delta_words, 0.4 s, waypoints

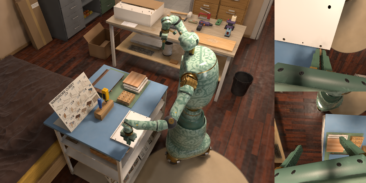R 233 1150 1802, 0 100 0, -22 0 -98, 110. L -63 1505 1034, 0 100 -1, 88 -1 -48, 6. Base. Camera 1562, 0 69 72, 100 0 0

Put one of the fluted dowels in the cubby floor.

R right 0 tipaway 0 L right 2 down 8 away 6 close 6 B500499500
